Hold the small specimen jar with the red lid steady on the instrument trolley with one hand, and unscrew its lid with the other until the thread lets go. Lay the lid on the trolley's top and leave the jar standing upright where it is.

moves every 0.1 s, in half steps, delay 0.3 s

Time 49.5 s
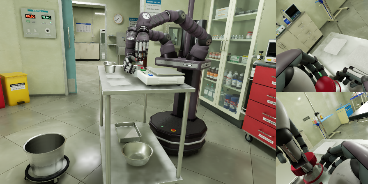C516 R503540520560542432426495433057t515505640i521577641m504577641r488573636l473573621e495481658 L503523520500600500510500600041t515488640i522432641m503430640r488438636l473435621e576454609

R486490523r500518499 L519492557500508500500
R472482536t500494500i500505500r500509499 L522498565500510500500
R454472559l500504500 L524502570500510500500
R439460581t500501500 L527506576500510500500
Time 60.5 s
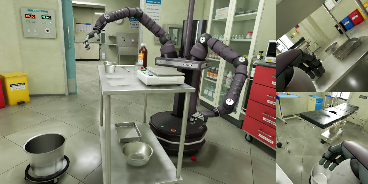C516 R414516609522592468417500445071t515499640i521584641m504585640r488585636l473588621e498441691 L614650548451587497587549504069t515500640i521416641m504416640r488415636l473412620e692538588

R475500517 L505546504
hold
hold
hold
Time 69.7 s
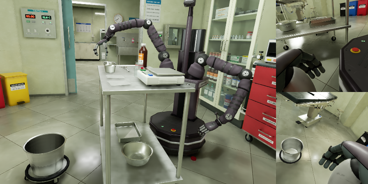C516 R417537685508598482408500460071t515499640i521584641m504585640r488585636l473588621e523464720 L651690603474588540592511538069t515500640i521416641m504416640r488415636l473412620e715560598

R501558502e500560500 L501560502e500560500
R501558502e500560500 L501558502e500558500
R500560500e500560500 L500560500e500560500
R500556500e500560500 L500556500e500558500
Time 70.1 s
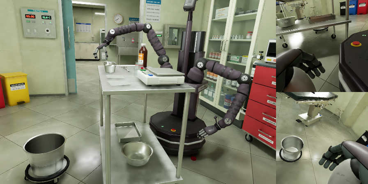C516 R417547685508598482408500460071t515499640i521584641m504585640r488585636l473588621e523473720 L651699603474588540592511538069t515500640i521416641m504416640r488415636l473412620e715570598

R500558500e500560500 L500558500e500558500
R501558502e500560500 L500558500e500560500
R501560502e500560500 L500560500e500560500
R501558502e500560500 L500560500e500560500
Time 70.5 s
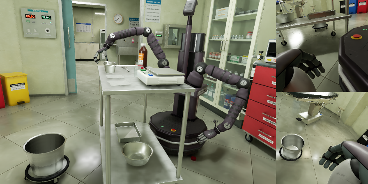C516 R417556685508598482408500460071t515499640i521584641m504585640r488585636l473588621e523482720 L651709603474588540592511538069t515500640i521416641m504416640r488415636l473412620e715579598

R501560502e500560500 L500560500e500562500
R500558500e500560500 L500558500e500560500
R500558500e500560500 L500558500e500560500
R500558500e500560500 L500558500e500558500
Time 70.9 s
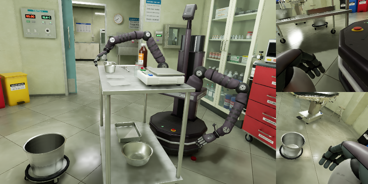C516 R417565685508598482408500460071t515499640i521584641m504585640r488585636l473588621e523492720 L651718603474588540592511538069t515500640i521416641m504416640r488415636l473412620e715588598

R501560502e500560500 L500558500e500560500
R501558502e500560500 L500558500e500560500
R501558502e500560500 L500558500e500560500
R501556502e500560500 L500558500e500558500
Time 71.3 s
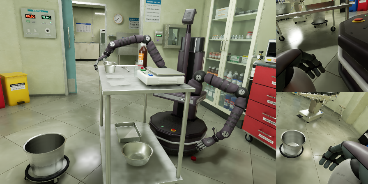C516 R417574685508598482408500460071t515499640i521584641m504585640r488585636l473588621e523501720 L651727603474588540592511538069t515500640i521416641m504416640r488415636l473412620e715597598

R501554502e500560500 L500554500e500556500
R500548500e502558499 L500550500e502550499
R500540500e502552499 L500542500e502542499
R500532500e500540500 L500532500e502534499
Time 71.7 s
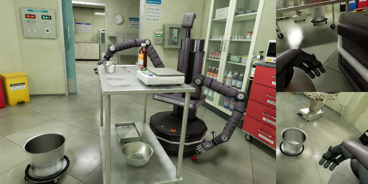C516 R417584685508598482408500460071t515499640i521584641m504585640r488585636l473588621e523510720 L651736603474588540592511538069t515500640i521416641m504416640r488415636l473412620e715607598

R501524502e500528500 L501522502
L501514502
hold
L500504500
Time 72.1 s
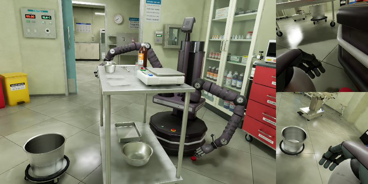C516 R417590685508598482408500460071t515499640i521584641m504585640r488585636l473588621e523517720 L651743603474588540592511538069t515500640i521416641m504416640r488415636l473412620e715612598

hold
hold
L491516516499496496500
L484534533499494491500
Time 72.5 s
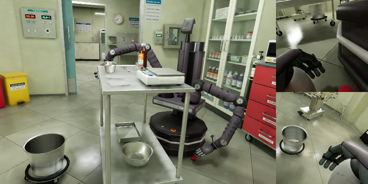C516 R417591685508598482408500460071t515499640i521584641m504585640r488585636l473588621e523518720 L651744603474588540592511538069t515500640i521416641m504416640r488415636l473412620e715613598

L475556551498490489500
L471568557496490488500
L473566553496492491500
L480558541
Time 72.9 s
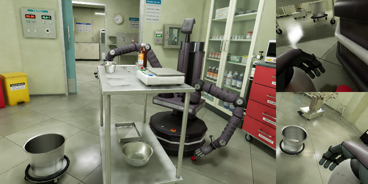C516 R417591685508598482408500460071t515499640i521584641m504585640r488585636l473588621e523518720 L649748607475589539591508540069t515500640i521416641m504416640r488415636l473412620e715617599

R500500500 L489538527
hold
L499508506
hold
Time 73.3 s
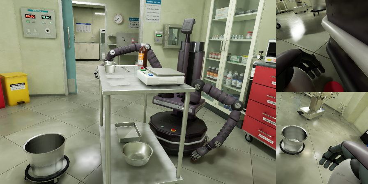C516 R417591685508598482408500460071t515499640i521584641m504585640r488585636l473588621e523518720 L646758614478590537590505543069t515500640i521416641m504416640r488415636l473412620e715626604

hold
hold
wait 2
L501500497
hold
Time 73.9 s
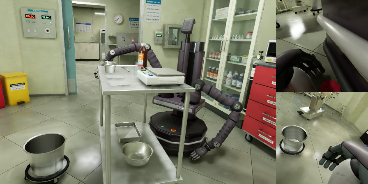C516 R417591685508598482408500460071t515499640i521584641m504585640r488585636l473588621e523518720 L646759615478590536590505543069t515500640i521416641m504416640r488415636l473412620e714627604

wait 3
L498502501t500497500i500501500m500501500r500503500l500503500
L499508503t500492500i500504500m500502500
L498512504t500497500i500502500m500501500
L498514504t500494500i500504500m500502500
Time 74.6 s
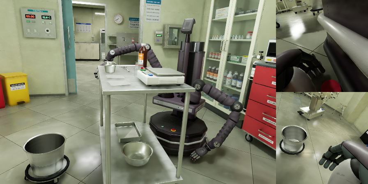C516 R417591685508598482408500460071t515499640i521584641m504585640r488585636l473588621e523518720 L646759614478590536590505543069t515500640i521416641m504416640r488415636l473413620e714627604

L498514504t500501500i500501500m500501500
L499514506t499503500m500501500
L497514507i500499500
L497514507
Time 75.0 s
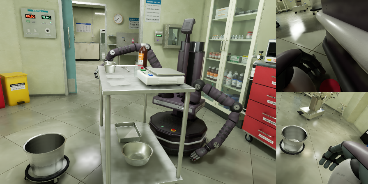C516 R417591685508598482408500460071t515499640i521584641m504585640r488585636l473588621e523518720 L645761615478590536590505543059t516493640i521420641m504418640r488418636l473415620e714628605

L498512504t500501500
L499512506
L500500500
hold
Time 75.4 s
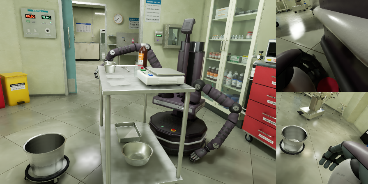C516 R417591685508598482408500460071t515499640i521584641m504585640r488585636l473588621e523518720 L645763616478590536590505543063t515497640i521419641m504418640r488418636l473415620e713631605

Lr499500501
L500498500
hold
hold
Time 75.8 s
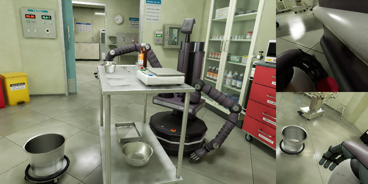C516 R417592685508598482408500460071t515499640i521584641m504585640r488585636l473588621e523518720 L645763616478591536590505543064t515498640i521419641m504418640r488418636l473415620e713631606

Lt500497500i500503500m500502500r500502500l500503500
Lt500495500i500505500m500505500r500505500l500506500
Li500505500m500505500l500506500
Lt500497500i500505500m500505500r500505500l500506500
Li500505500m500505500r500505500l500506500
Lt500498500i500506500m500505500r500505500l500505500
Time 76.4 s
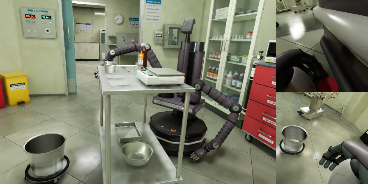C516 R417591685508598482408500460071t515499640i521584641m504585640r488585636l473588621e523518720 L645763616478591536590505543055t515494640i521424641m504423641r488421636l473420620e713630605

Lt500497500i500506500m500505500r500505500l500505500
Lt500496500i500506500m500505500r500505500l500505500
L501500502t500501500i500500499m500505500r500505500l500505500
Lm500505500r500505500l500505500
